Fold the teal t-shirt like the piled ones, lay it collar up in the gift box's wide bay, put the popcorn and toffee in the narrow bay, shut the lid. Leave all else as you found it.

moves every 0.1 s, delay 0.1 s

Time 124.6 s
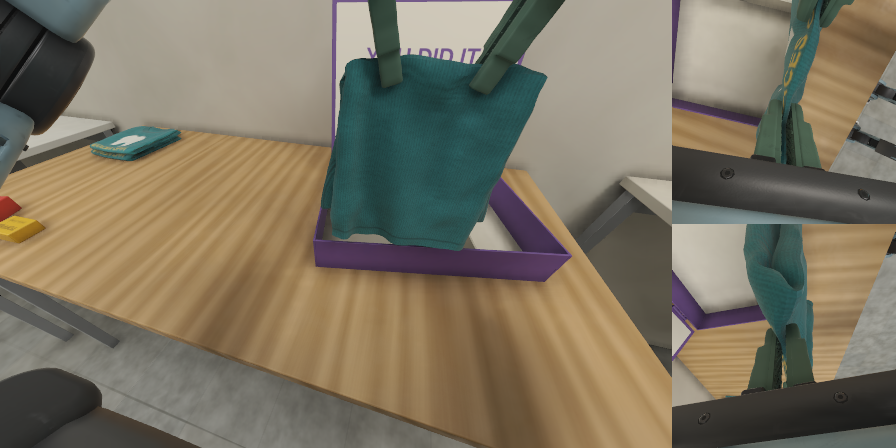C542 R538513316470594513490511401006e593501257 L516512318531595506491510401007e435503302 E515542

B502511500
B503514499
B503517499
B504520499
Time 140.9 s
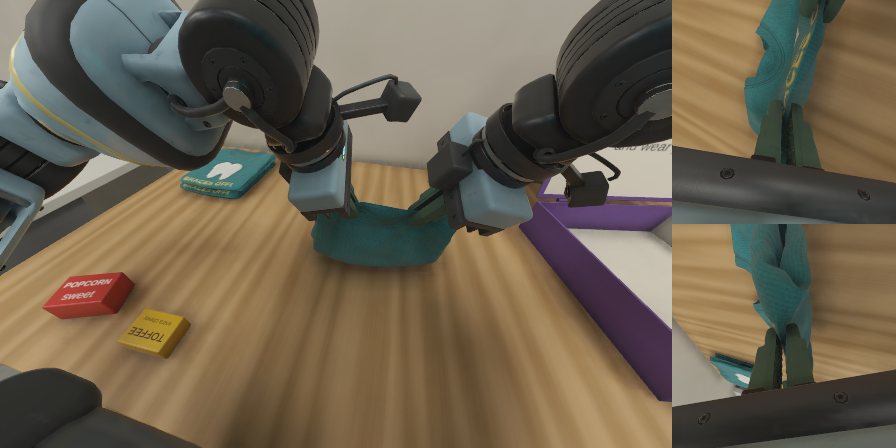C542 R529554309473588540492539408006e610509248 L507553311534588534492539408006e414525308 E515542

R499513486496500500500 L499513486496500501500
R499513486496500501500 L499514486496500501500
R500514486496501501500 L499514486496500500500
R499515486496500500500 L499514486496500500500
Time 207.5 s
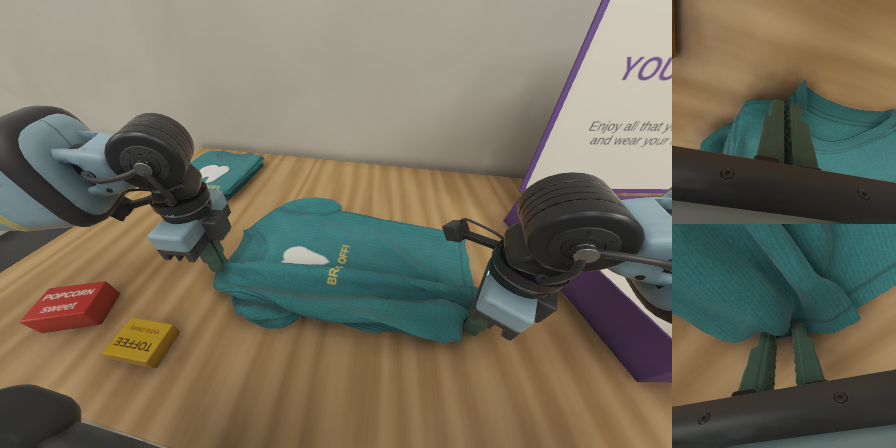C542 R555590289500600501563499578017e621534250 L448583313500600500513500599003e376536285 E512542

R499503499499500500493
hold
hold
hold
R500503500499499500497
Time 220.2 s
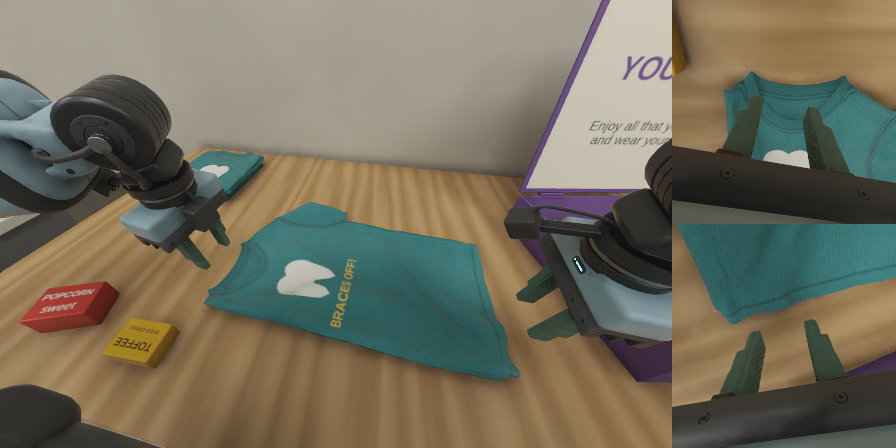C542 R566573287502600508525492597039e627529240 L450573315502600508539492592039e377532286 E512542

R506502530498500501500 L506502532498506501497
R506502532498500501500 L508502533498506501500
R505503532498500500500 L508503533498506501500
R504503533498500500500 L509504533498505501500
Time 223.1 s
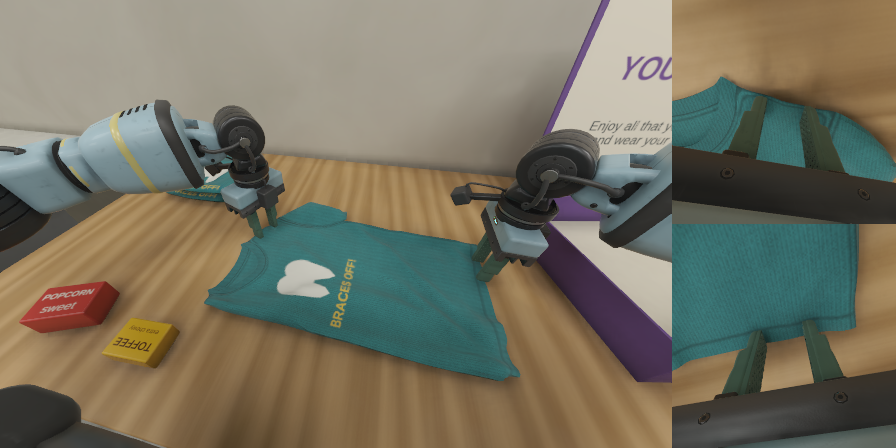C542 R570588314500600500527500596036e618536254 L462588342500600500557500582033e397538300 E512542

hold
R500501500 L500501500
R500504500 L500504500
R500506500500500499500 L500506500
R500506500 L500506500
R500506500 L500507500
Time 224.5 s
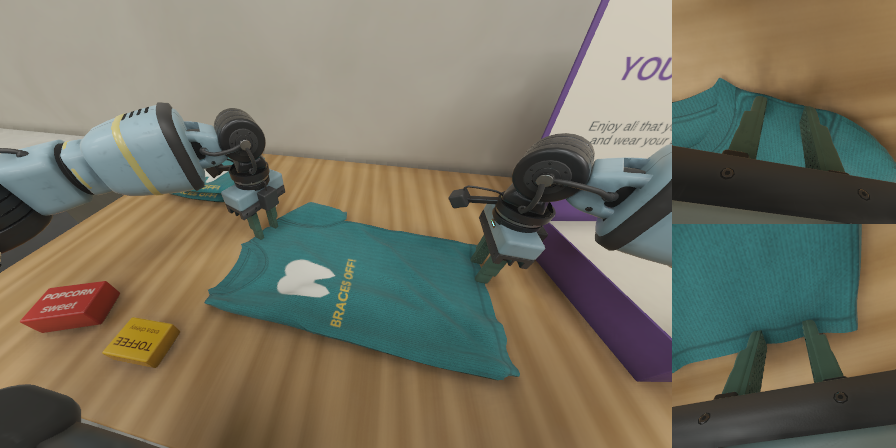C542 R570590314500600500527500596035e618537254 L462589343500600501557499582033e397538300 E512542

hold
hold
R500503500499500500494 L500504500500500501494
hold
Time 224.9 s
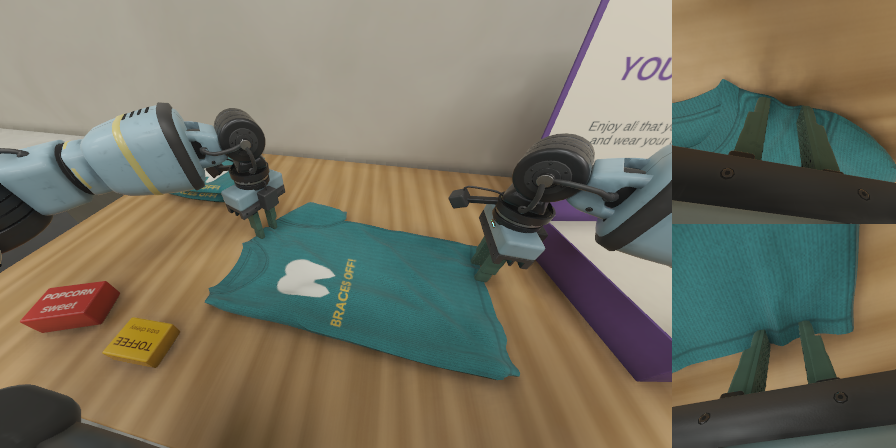C542 R570590314500600500527500596023e618537254 L463589343501600500557500582022e397538301 E512542

R500504501500500500500
hold
R500503500500500500494 L499505500500500500494
hold
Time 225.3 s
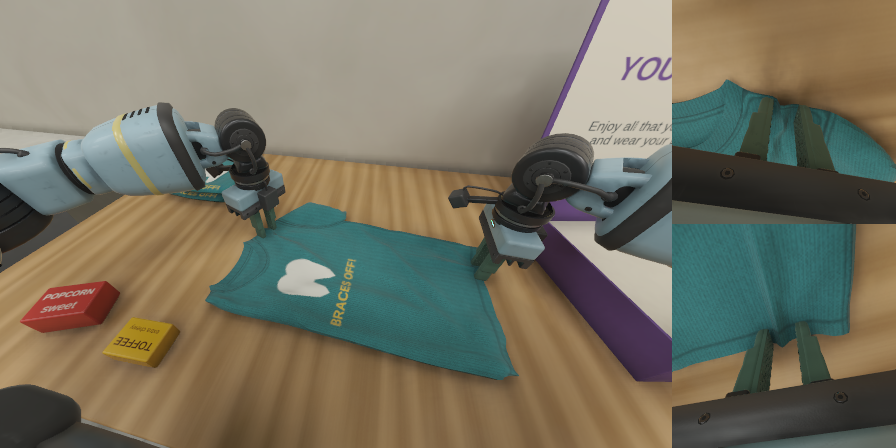C542 R570590314500600500527500596017e618537254 L463589342500600501557499582016e397538300 E512542

R500504500 L499504500
hold
R500504500500500500493 L500504500499500501494
hold
hold
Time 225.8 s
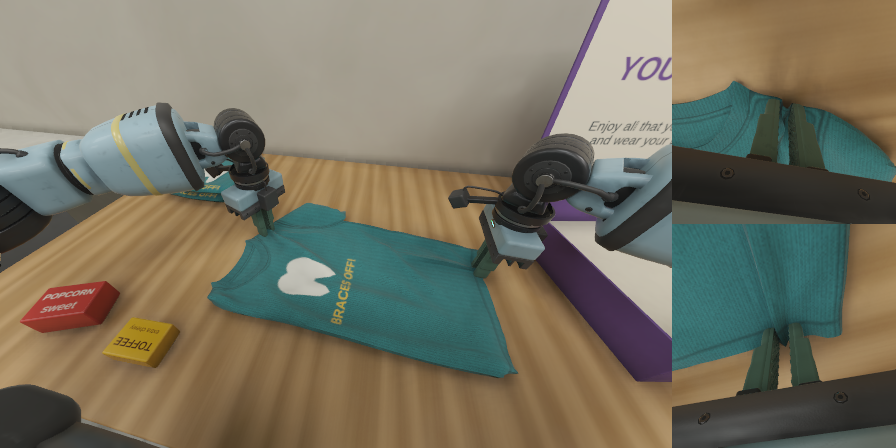C542 R570590314500600500527499596011e618537254 L463589342500600500557500582010e397538301 E512542

hold
R500503501499500500497 L499505500500500500497
R500503501499500500497
R500504500 L499504500
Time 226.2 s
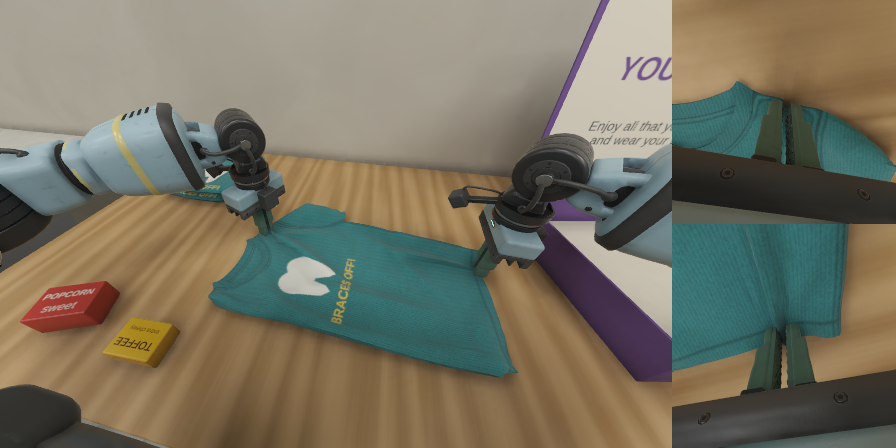C542 R570590314500600500527500596007e618537255 L462589342500600501557499582006e397538300 E512542

R500504500500500500495
hold
hold
hold
L500505500
hold
hold
L499504500
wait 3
R500503501
L500505500
hold
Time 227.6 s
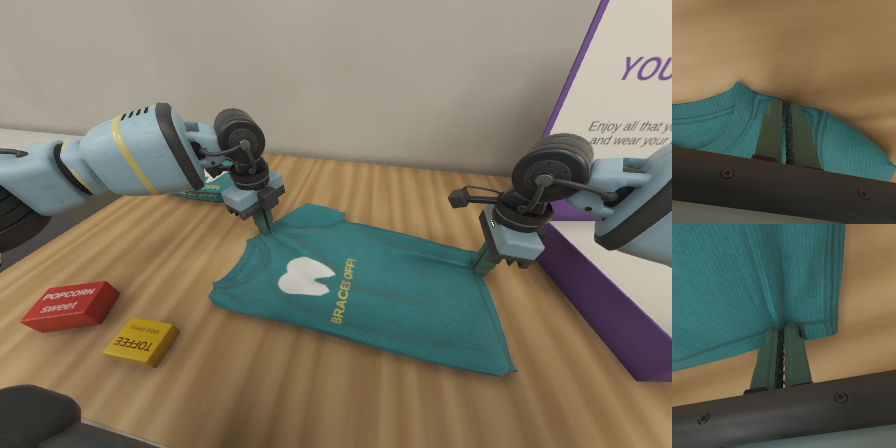C542 R570590314500600500527500596004e618537255 L463589342500600501557499582006e397538300 E512542

R500504500
L499504500
hold
hold
hold
L500505500
hold
hold
L499504500
hold
hold
hold
R501503500 L500505500
hold
R500504501
hold
L499504500
hold
hold
L500505500
R500503500
hold
hold
R500504500 L499504500
hold
hold
hold
L500505500
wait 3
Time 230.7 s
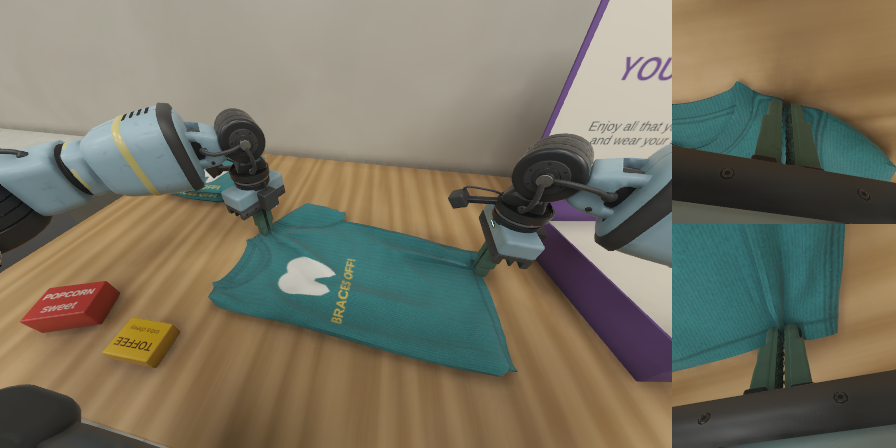C542 R570590314500600500527500596004e618537254 L463589342501600501557499582006e397538300 E512542

L499504500
hold
hold
hold
L500505500
R500503500
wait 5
L500501501500500500500
hold
L500501500500500500495
L500501500
hold
hold
L500501500500500500510
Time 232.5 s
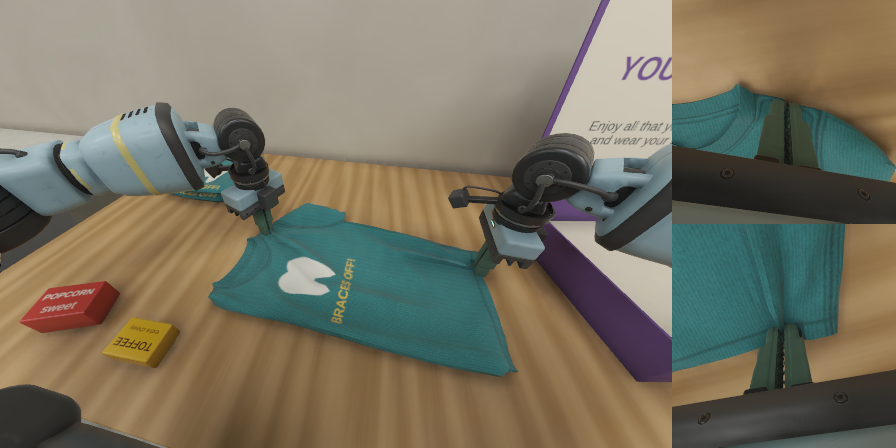C542 R570590314500600500527500596004e618537254 L463589342501600501557499582003e397538300 E512542

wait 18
L500501501
hold
hold
hold
hold
hold
hold
hold
hold
hold
hold
hold
hold
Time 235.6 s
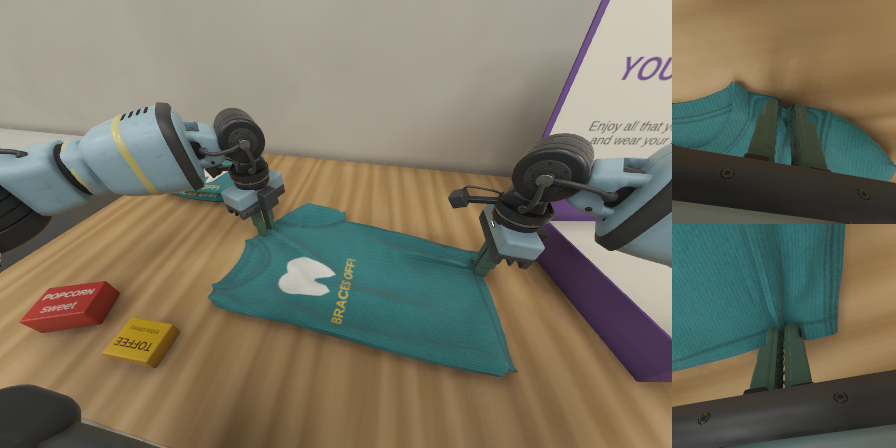C542 R570590314500600500527500596004e618537254 L463589342501600501557499582013e396538300 E512542

hold
hold
hold
hold
hold
hold
hold
hold
hold
hold
hold
hold
hold
hold
hold
hold
hold
hold
L500501500500500500493
L500501500500500500493
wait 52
R500502500
R500500500 L499501500499500501500
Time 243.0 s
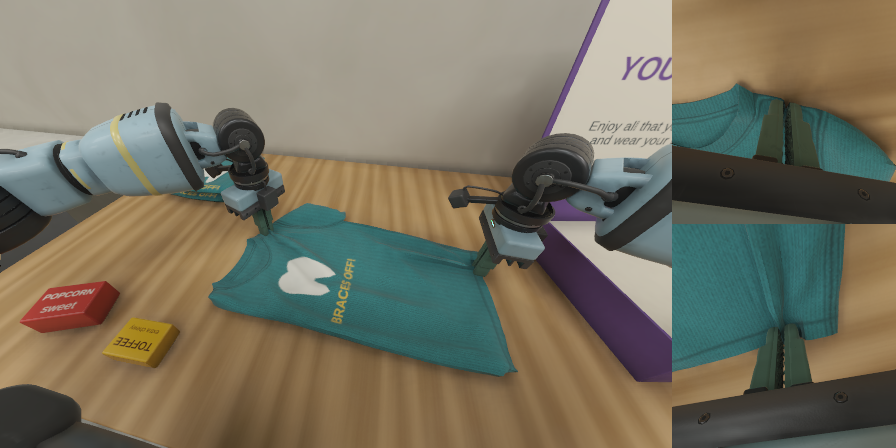C542 R570590314500600500527500596004e618537254 L463589342501600501557499582005e396538300 E512542

R500496499500499500500 L499497498499499501500
R500492497 L499493497500498501500
R500488495500499500500 L499487496500497500500
R500485494500499501500 L499484494499496500500
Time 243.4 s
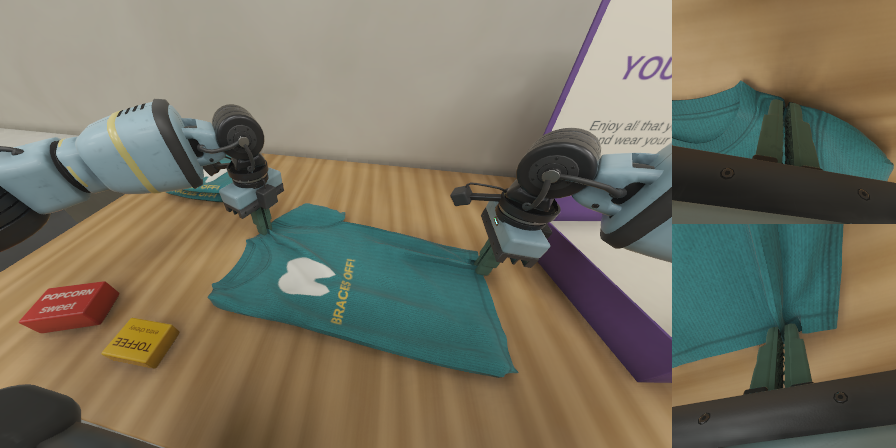C542 R570587312500600500526500597004e618536253 L462586341500600500554500584005e396537300 E512542

R500483493499499501500 L498483492499495500500
R499482490498499500500 L498482489499496501500
R498482488 L498481487499496501500
R498482487499499500500 L497482486499496500500
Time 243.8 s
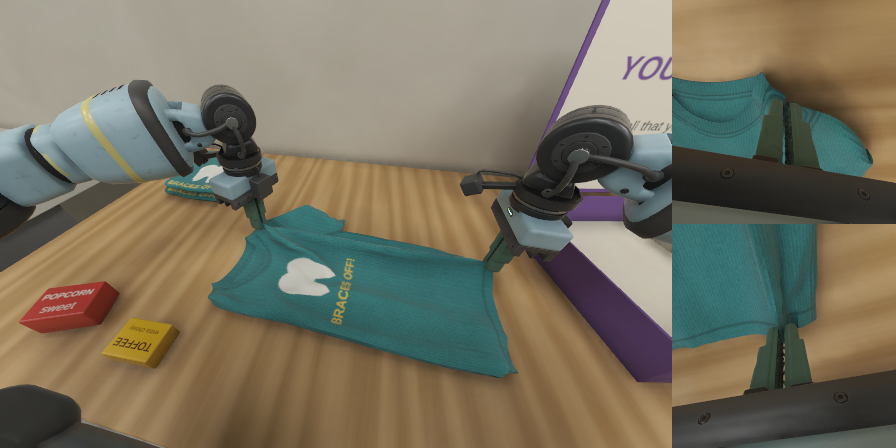C542 R569579308500600499525501597004e619533252 L461579336499600498549502587005e395534299 E512542

R498482486 L497483485499495500500
R497483485498499500500 L497483485499495500500
R497484485 L497484485499496500500
R497484485498500501500 L497484485498496501500
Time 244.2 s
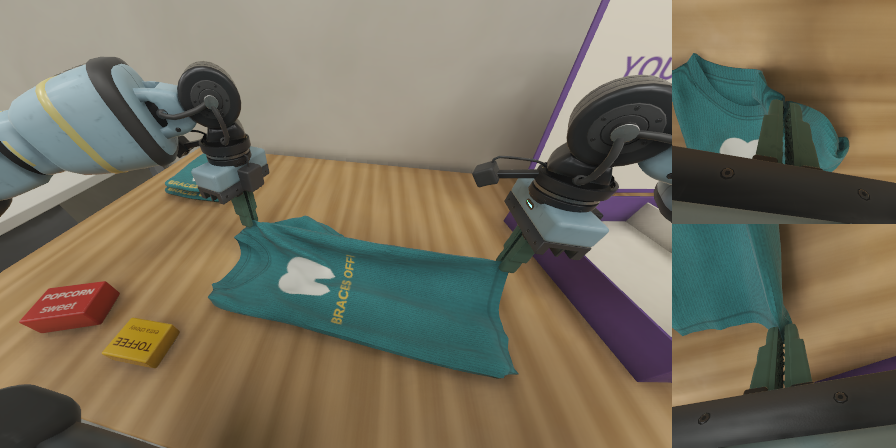C542 R568572303500600497523503597004e620530250 L460572331499600497543503590005e392532297 E512542

R497484485 L497483484498496501500
R497484486499499500500 L497483484499496500500
R497484485498499500500e502489495 L497484484499497500500e494489493
R497484485 L497485484499497501500e495484493
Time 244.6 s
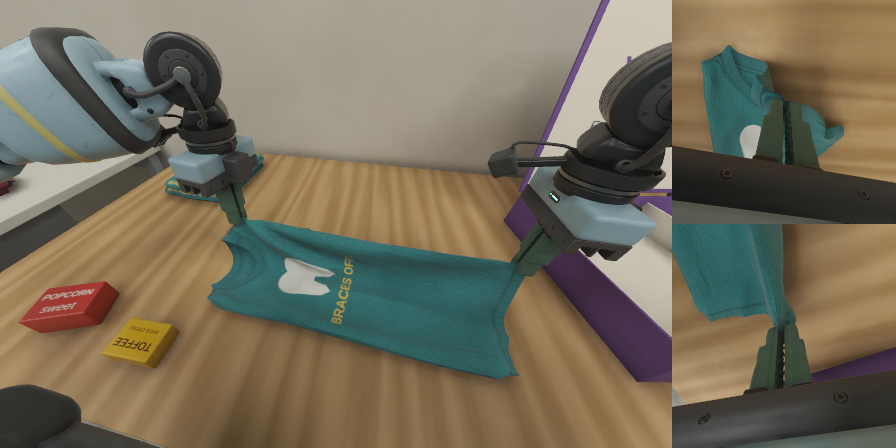C542 R567565296499600496523504597004e622527248 L458565324499600496538505593005e390529295 E512542

R497485484499499500500 L497484485499496501500e494484492
R497485484498499500500 L497485484498497500500e495488493
R497485484 L496485484498497500500
R497485484 L496485484499497501500
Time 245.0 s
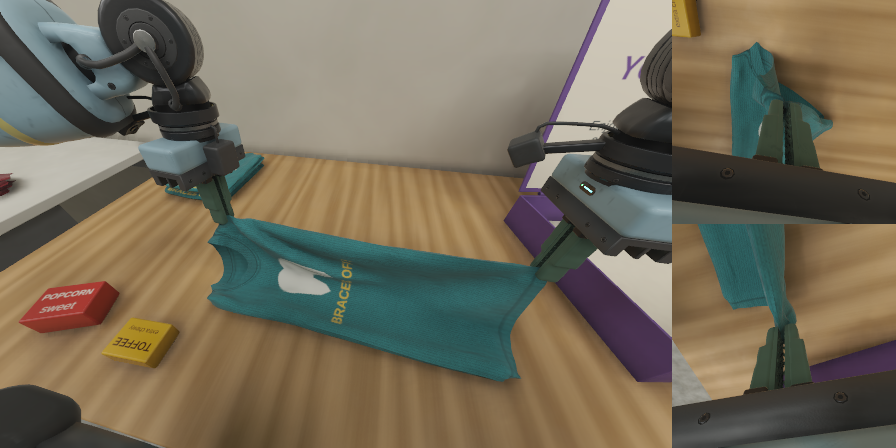C542 R565557288499600494522507597004e622522245 L456557316498600493532507594005e387522292 E512542

R497486483499500500500 L497485483499497501500
R497486483498499501500 L497486482498497500500
R497486484 L496486483
R496487484498500500500 L497486483499498501500
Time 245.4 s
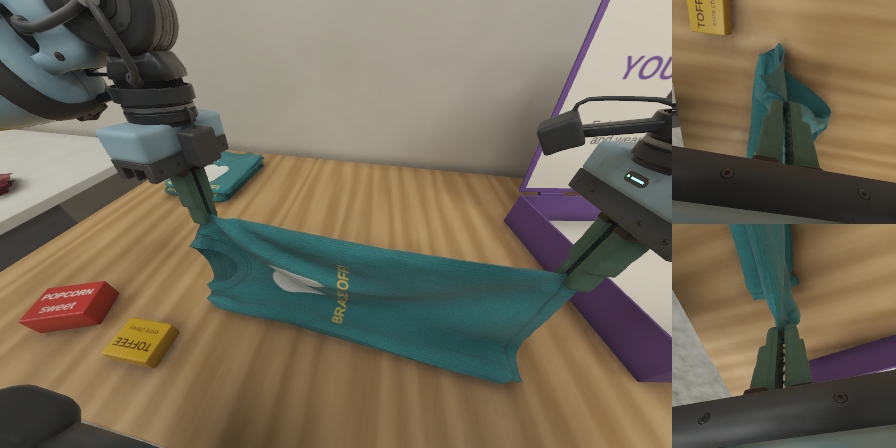C542 R564551281498600492521508597004e623520242 L455551308498600492529509595005e385519289 E512542

R497488484 L497487484499498501500
R498489486498500500500 L497489486498498500500
R498491489 L498492489
R497493492 L498493491
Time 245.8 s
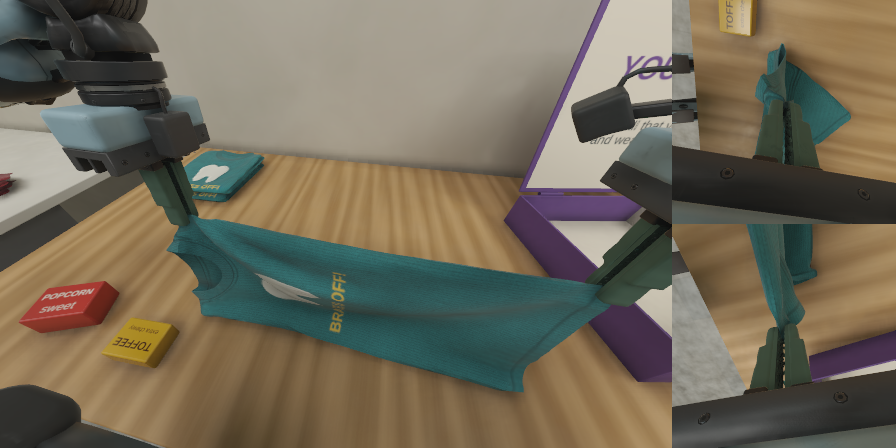C542 R562547276498599490522510597004e623518241 L453546303498599490526510596005e384518288 E512542

R498496494 L499495494
R499498496 L499497497499499501500
R500499498499500501500
L500500500500500500500
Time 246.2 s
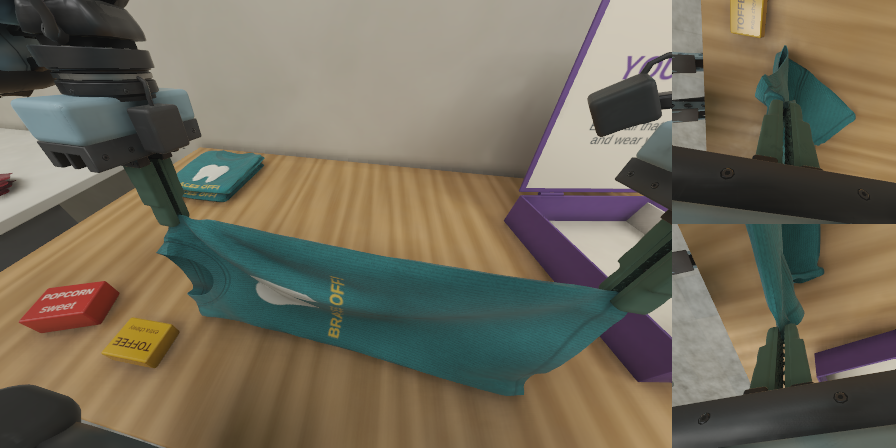C542 R562545273498599490521511597004e623517240 L453544300497599489525512596005e384517287 E512542

hold
hold
hold
hold
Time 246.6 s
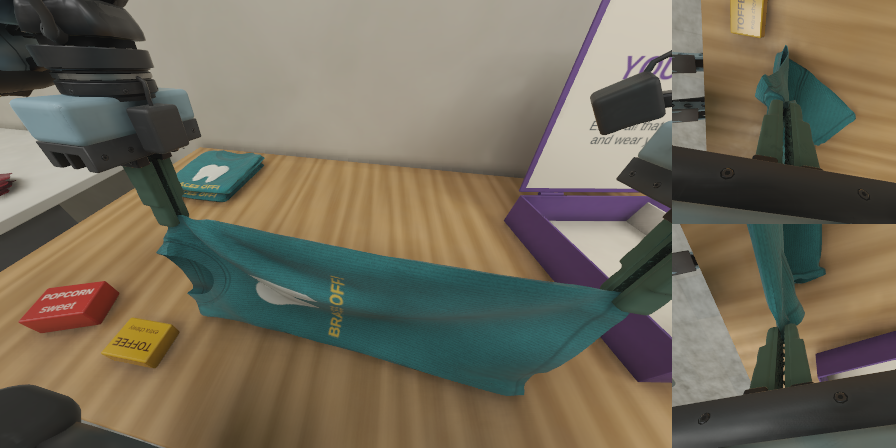C542 R562545273497599489521511597004e623517240 L453544300497599489525511596005e384517287 E512542

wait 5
R501501501 L500501501
R501502503 L501502502
R501503506 L501504505499500500500
R501505508499500500500 L502505508
R502508510498500500500e497500504 L502507510499500500500
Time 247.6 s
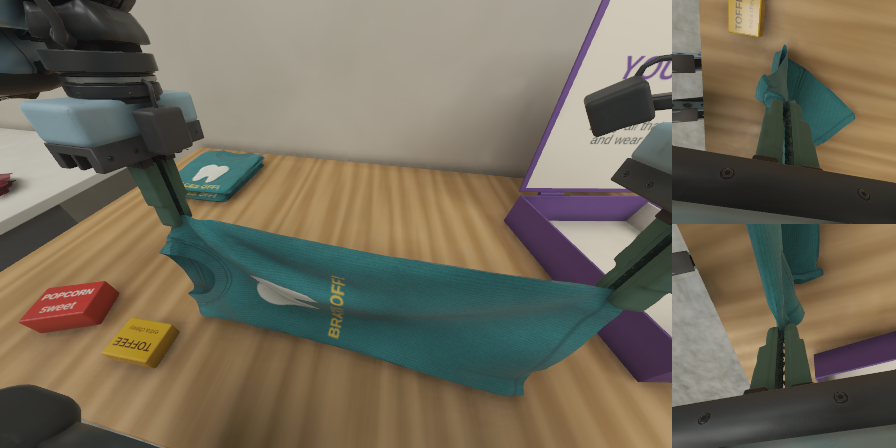C542 R562546275497599489521511597004e623518242 L453546302497599488526512596005e384517288 E512542

R503510513498500500500 L503509512499500500500
R503511515498500500500 L503512514498501500500
R503513516498500500500 L503514516498501500500
R503514517498500500500 L503514517498501500500
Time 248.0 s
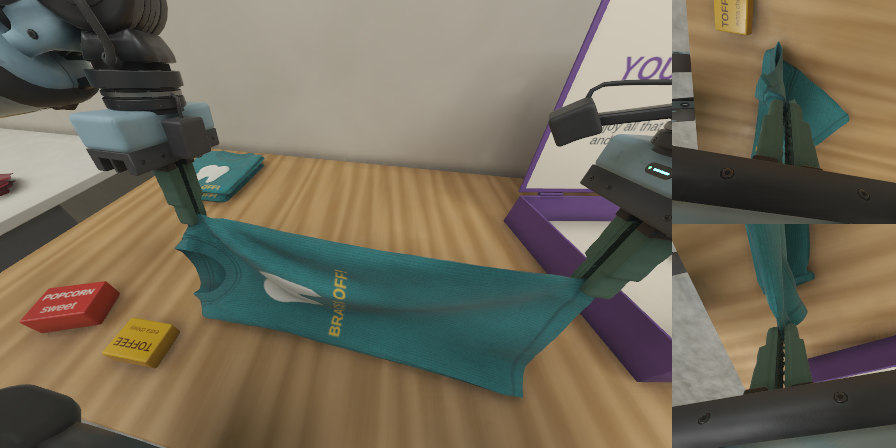C542 R563551281497599486521515597004e622520244 L455550307497599486526514595005e387520291 E512542

R503514516e497502505 L503513516498500500500
R503514516498500500500e496497504 L504514515498500500500
R503514515e497500504 L503515514498501501500
R503515516498500501500e497505506 L503515515e507499504
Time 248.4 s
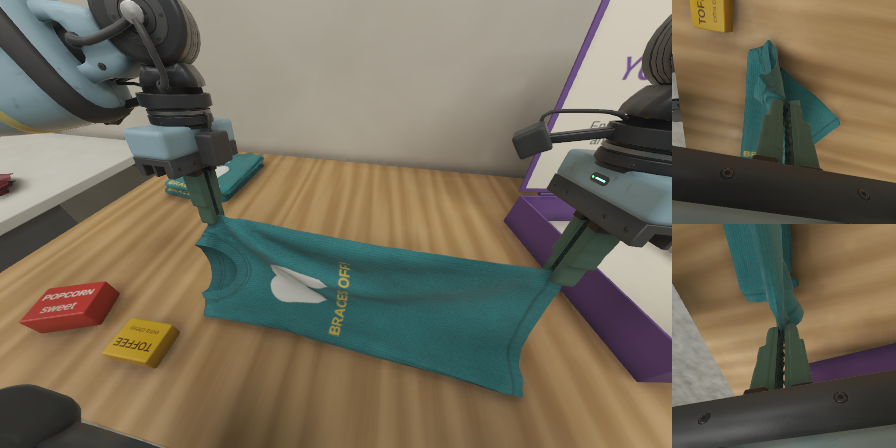C542 R565557288497598483521518596004e620521247 L456557314497598483527518595005e390523294 E512542

R504515515498500501500 L503515515499500500500e506494502
R503515515 L503515514498500500500
R503516515499500500500 L503515514
R503516515498500500500 L503516515498501500500
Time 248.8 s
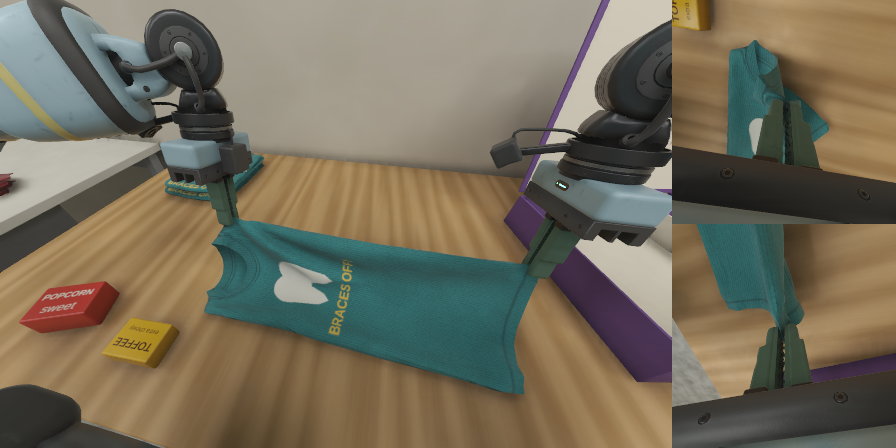C542 R566563294496598481521520596004e619523249 L458562320496598480527520594005e392522295 E512542

R503515515498500500500 L503515515
R503515515498500501500 L502515514499500500500
R503515515498500501500 L503516514498500501500
R504516515 L503516514498501501500
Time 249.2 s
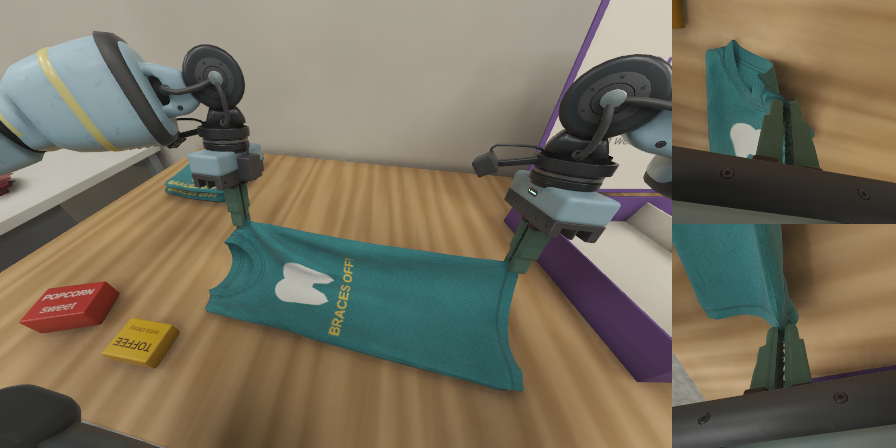C542 R568571301495597477521524595004e616528254 L459570327496597477528523593005e397526299 E512542

R504516515499500500500 L503516515
R503516515498500500500 L503515515499500500500
R502515515498500500500 L503516514498500500500
R502516515 L503516514498501500500
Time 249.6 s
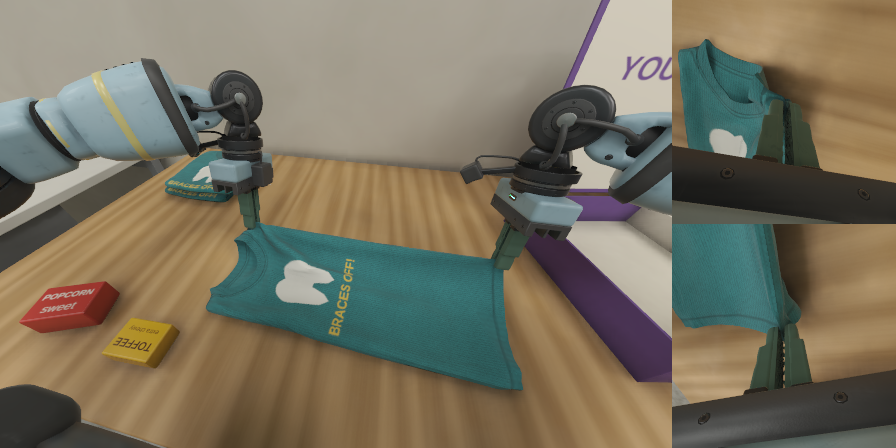C542 R569578308495597474521526594004e613531258 L461577334495597475529526592005e402529302 E512542

R503515515499500500500 L502515514
R503514514499500501500 L503514513499500500500
R503512512499500501500 L502512511
R502510509499500500500 L502510509
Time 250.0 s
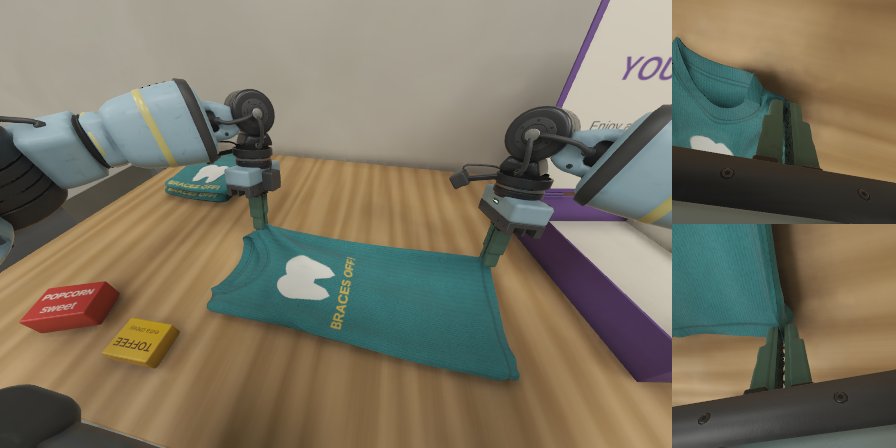C542 R571584314494596473521528594004e609534262 L462583339494596472529528591005e407532304 E512542

R502508507 L501508507500500500500
R501505505 L501506505
R500503503 L501503503
hold
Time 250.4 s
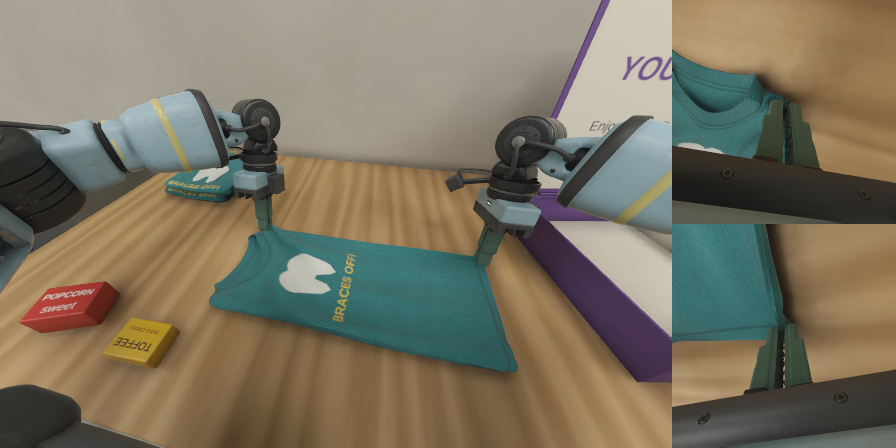C542 R571587317494596472521529593004e608536263 L463586342494596472529528591005e409534305 E512542

hold
hold
R501500500499500500510 L500500501499500501507
R500501500499500501508 L500502501
R500502500499500501522 L500504501499500500519
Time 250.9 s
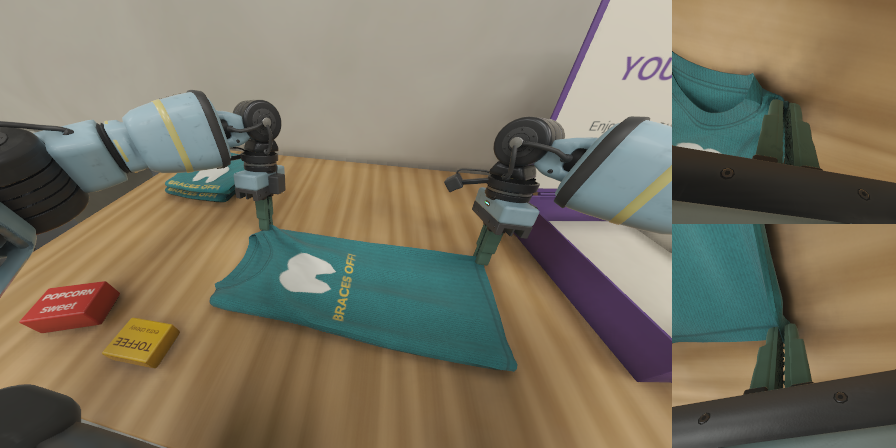C542 R572587317494596472521529593004e607536264 L463586343494596472529529591007e409534305 E512542

L499503501
R500500500500500500522 L500501500500500500511
R500497501 L500497500
R500492501500500500528 L500492501500500500506
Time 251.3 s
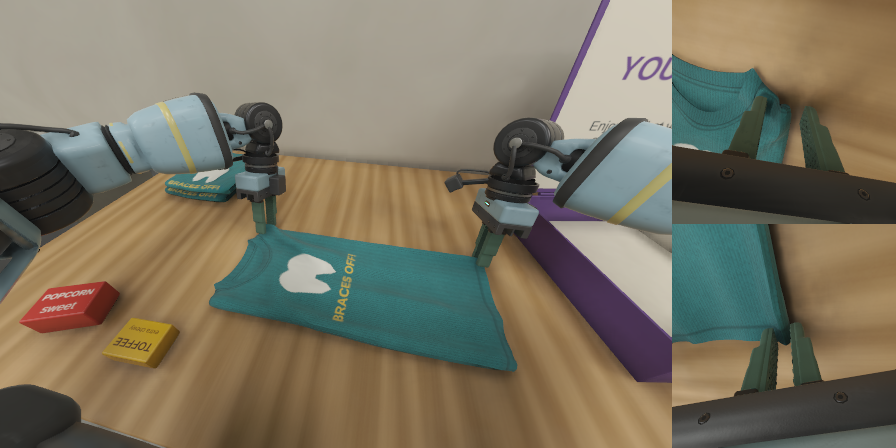C542 R572587317493595471521530593019e607536264 L463587343494596471529530591037e410534305 E512542

R500486502 L501486502
R500483502 L501483502
R500486501500501500500 L501487500500501500500
R498492501500502499500 L500493498501503500500
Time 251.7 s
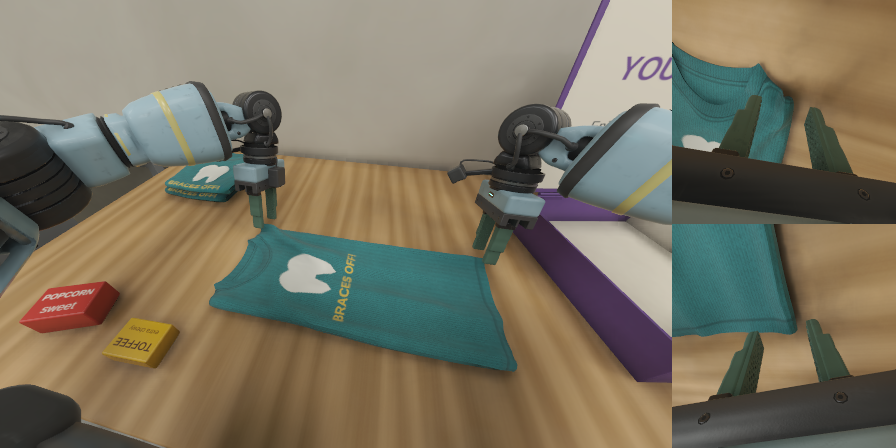C542 R572581318493595471521530593042e606533264 L463581343494596471529529591043e411532305 E512542

R496493501500505498500 L501493496502505499500
R495490500499508498504e497490500 L501490493503507498503
R493486500499510497500e495483500 L503486490504510497500e489489495
R491484500499513496500e492481501 L504484488505513496504e494492498
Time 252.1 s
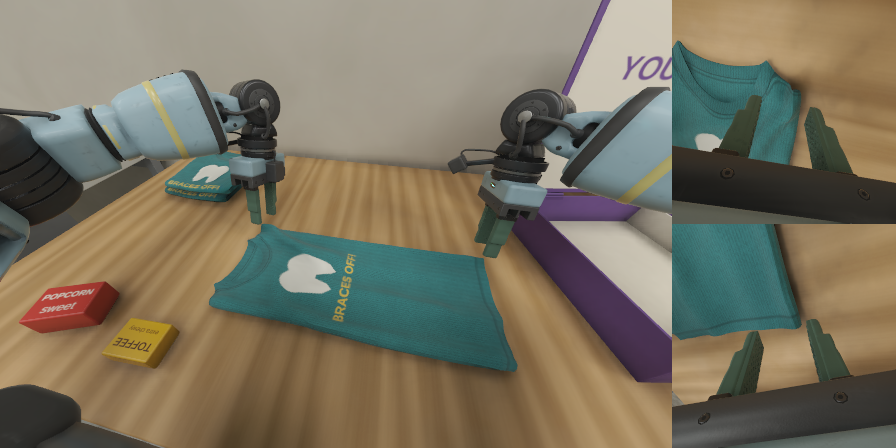C542 R570577318493595471530530590046e605529264 L463578341493597475538526589046e407529303 E512542

R489483500499515495500 L505483486505514495500e487491493
R487484501499516495504 L507485484506515495503
R485488501499516495500 L508487483507516495500
R485495500499516495500 L508493482506516496500
